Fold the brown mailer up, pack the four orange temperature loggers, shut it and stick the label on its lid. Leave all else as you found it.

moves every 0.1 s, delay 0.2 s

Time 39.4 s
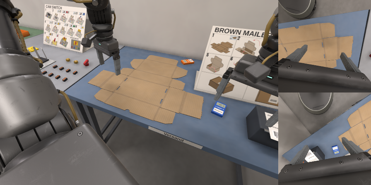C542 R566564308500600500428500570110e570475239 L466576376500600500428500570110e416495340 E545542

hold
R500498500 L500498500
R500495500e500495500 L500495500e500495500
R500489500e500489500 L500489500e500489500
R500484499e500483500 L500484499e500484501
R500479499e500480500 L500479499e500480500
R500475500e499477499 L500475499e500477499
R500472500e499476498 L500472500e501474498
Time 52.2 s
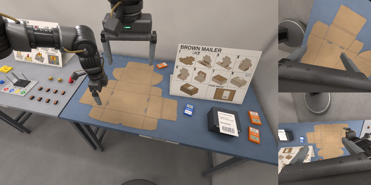C550 R493561332500600500400500501110e543472285 L452629356500600500500500600110e406535325 E502550

R489533498500537502460e505521529
R492527499500544502460e508521529
R493524498499547503460e508520526
R493523498499548503460
R492523498499548503460
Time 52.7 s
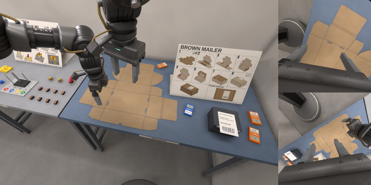C550 R488577331497600500421497562047e545483299 L452629356500600500500500600110e406535324 E502550

R492524498499548503467 L507505508500502499484
R492524499498548504500 L521516526499505497500
R493524499497548504500 L533526540499508495500
R494524500496548504500 L539531547499510494500
R494523499496547504500 L538534546500511495500
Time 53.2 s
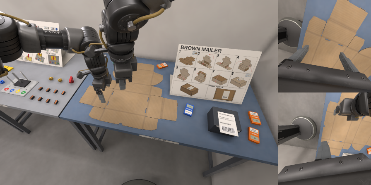C550 R485588330492600502486497599000e546491308 L457633363503600499505501600095e411537327 E502550

R492522498496546504500 L533537541501509496500
R492522497496545504500e500522513 L526538533501506496500e561537499
R492523498496546504500 L515536520
R492522498495546504500 L506530508
R492523498494547504500 L501525501501500500500
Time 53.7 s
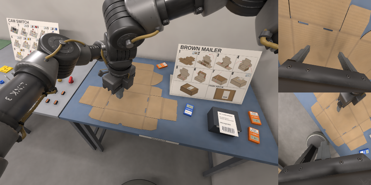C550 R480601329487599503568506573000e546507317 L473653383511599497519501598094e445558330 E502550

R492524499494548504500 L499518500
R492524499493547505500 L499512500
R492524499493548505500 L499513500
R492524501492548505500e499528508
R491525501492547505500 L499513500
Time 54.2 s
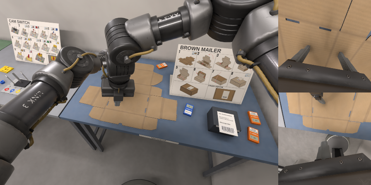C550 R477612329483598504598517506000e546519324 L473659384511599498519500598094e448564330 E502550

R492525502491547505500
R492525501491547505500
R492524501490547505500
R492524501490547506500
R492524502490547506500e499530502
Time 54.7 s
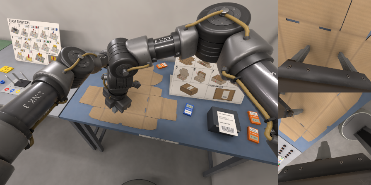C550 R472625328478597506562518424000e545538328 L473659384510599498519500598094e449564330 E502550

R492525501489546506500e500529501
R491525501489545506500
R491531501490540505500
R488546500494524503500
R487552500497509501500
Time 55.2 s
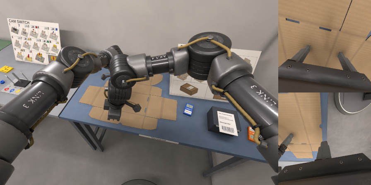C550 R468637327474596507488504401000e544555329 L473658384510599498519500598094e448564330 E502550

R492536501
R497513502
hold
hold
hold
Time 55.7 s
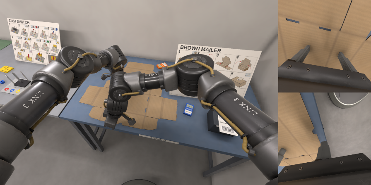C550 R465651327474596507480501402000e541565326 L473658384510599498519500598094e449564330 E502550

hold
hold
R499502504
R499502505
hold
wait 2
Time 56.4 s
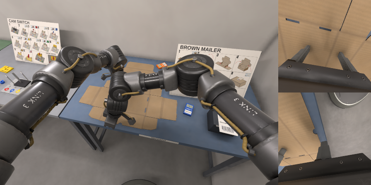C550 R465651327474596507480502402000e541566326 L473658384510599498519500598094e449564330 E502550

R499512503500499500500
R499522504
R500522504
R500513505
R501506508e500499500
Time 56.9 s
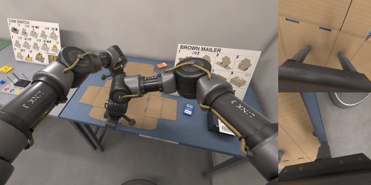C550 R465657328474596507481502402000e540570325 L473658384510599498519500598094e449564330 E502550

R502502511
R501498510
R500495507
R500490508
R501485510
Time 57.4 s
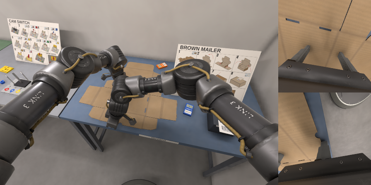C549 R465658330473596506481501402000e540569326 L473658385510599498519500598094e449564330 E502550

R502482513
R502480516
R503480519
R505483517
R512493501
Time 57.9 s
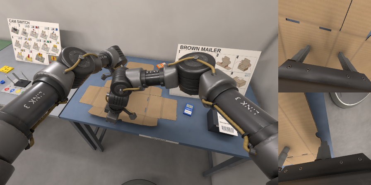C549 R466650333473596505481500402000e542564327 L473658385510599498519500598094e449564330 E502550

R520506483e520502504
R526524476e525514503
R526536480
R523533489501500500500
R517518498502500500500
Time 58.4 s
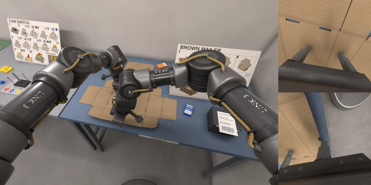C550 R474651328473596507481502402000e548563329 L473658385510599498519500598094e448563330 E502550

R511507506503501499500
R505502510504502498500
R502497510508503498500
R500493507513504497500
R500487507514504497500
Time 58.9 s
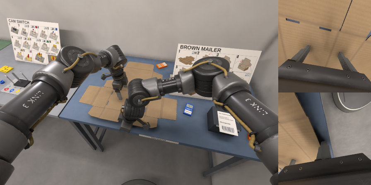C550 R481657328475596515479509403000e554569328 L473658385510599498519500598094e448563330 E502550

R500483509512503497500
R501479514507502498500
R503477518
R507476526e513477505
R511478533e519478505
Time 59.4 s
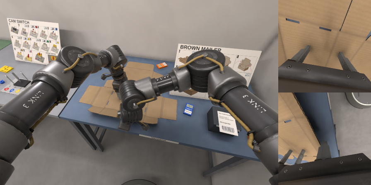C550 R481649331479593532475526407000e549563329 L473658385510599498519500598094e449563330 E502550

R517485541498500501500e526484504
R521495545496499501500
R522506543495499501500
R519513536494498501500
R514515525495499501500
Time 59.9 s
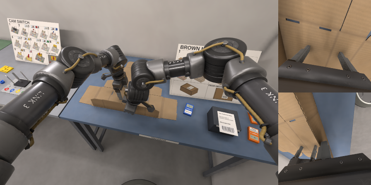C550 R488642350478593528476522406000e561556331 L473658385510599498519500598094e449564330 E502550

R510513516497499500500
R506509508498500500500
hold
R502504503
hold
